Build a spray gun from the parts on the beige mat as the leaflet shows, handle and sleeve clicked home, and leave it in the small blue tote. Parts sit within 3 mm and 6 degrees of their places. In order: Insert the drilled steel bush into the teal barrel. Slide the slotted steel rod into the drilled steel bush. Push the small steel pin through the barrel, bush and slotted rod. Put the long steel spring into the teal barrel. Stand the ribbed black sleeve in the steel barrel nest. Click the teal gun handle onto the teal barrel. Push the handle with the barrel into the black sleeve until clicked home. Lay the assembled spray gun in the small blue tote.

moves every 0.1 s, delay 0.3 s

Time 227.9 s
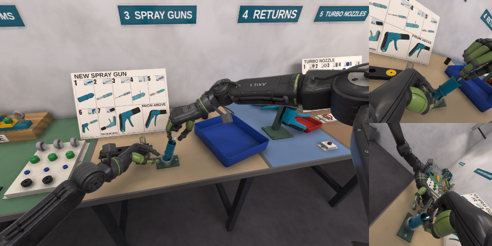C536 R494594357470595502406471479009t515530625i515563626m507543574r490540566l478539560e582532314 L476614352588544519521500402003t515466624i516440625m506456574r490460566l479461559e398607258 E489535

Rt500506500i500494500 Li499499501
Rt500505500i500494500
Rt500505500i500494500
Rt500505500i501494500
Rt500504498i501495498
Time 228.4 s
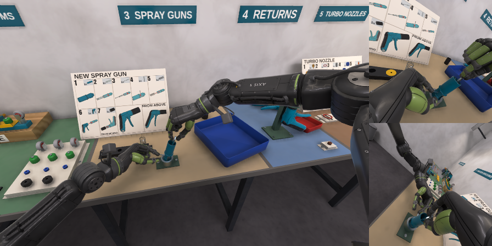C536 R494594357470595502406471479000t515536625i516557626m507543574r490540566l478539560e582532314 L476614352588544519521500402003t515466624i515439626m506456574r490460566l479461559e398607258 E489535

Rt501508496i502491496m500500498r500500498l501500498
Rt501510496i501492496m500500497r500500497
Ri501494497m500500497l501500497
Rm500500497r500500497
Rm500500497r500500497l501500498 Li500501500
